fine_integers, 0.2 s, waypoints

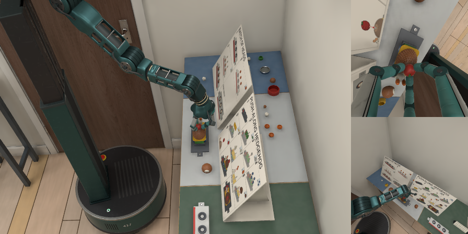R 474 -313 96, -23 8 -97, -91 34 24, 23, tips 0 -20 151, 17 10 151, -17 10 152. Base. Camera 292 -1454 1417, 5 68 -73, 97 -21 -12
47421,-31297,9559,17066,-24516,-3009,2265,0,-2023,15144,1667,963,15100,-1680,970,15166,0,0,0

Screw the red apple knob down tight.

47427,-31300,9619,17372,-24271,-2981,2377,0,-2086,15118,1745,950,15075,-1750,953,15123,-4,0,2
